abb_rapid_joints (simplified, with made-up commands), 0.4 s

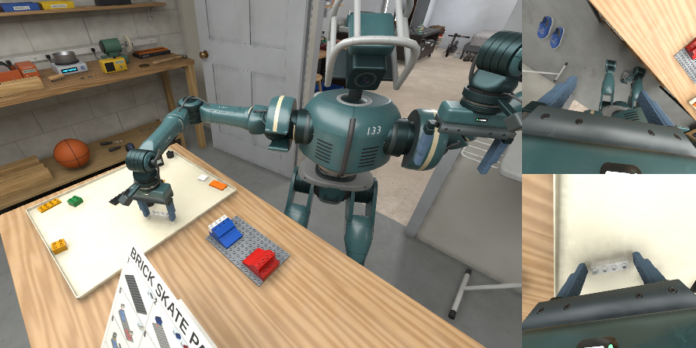R joints 64 95 -68 98 -89 86 0, 345 -542 24, 0 0 -100, 6 -100 0, 82. L joints -18 135 62 111 -37 100 -122, 296 192 321, 0 0 -100, 0 -100 0, 110. Torso joints 267. Base. Camera 825 -71 626, -77 -21 -60, -26 97 0
T_ROB_R: MoveAbsJ [64.4,95.1,-68.3,98.2,-88.5,85.9,0.2], v10, fine, tool0;
T_ROB_R: g_MoveTo 81.9;
T_ROB_L: MoveAbsJ [-18.5,135.3,62.4,110.8,-36.8,100.2,-121.5], v10, fine, tool0;
T_ROB_L: g_MoveTo 110.0;
Set_torso [267.3];
Set_base [0.0,0.0,0.0];

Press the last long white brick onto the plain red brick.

T_ROB_R: g_MoveTo 40.0;
Set_base [0.1,0.1,0.0];
